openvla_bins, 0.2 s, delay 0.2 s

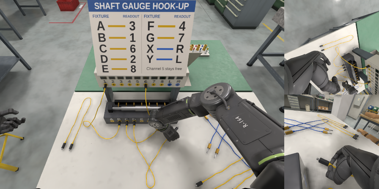R 177 216 751, 23 26 94, 63 70 -35, 0, tips 15 30 90, 16 44 91, 5 37 57, -8 34 52, -17 34 47. L -441 78 491, 92 -19 35, 18 -59 -79, 23, tips 13 -15 90, 14 -64 91, 5 -36 63, -8 -34 56, -18 -33 50. Base. Head 0 53. Camera 752, 0 -61 -80

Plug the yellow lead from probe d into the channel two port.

128 128 128 128 128 128 0 128 128 128 128 128 128 128 128 127 128 128 127 128 128 127 128 128 128 128 128 128 73 128 128 128 128 128 128 128 128 128 128 128 128 128 128 128 128 128 128 128 128
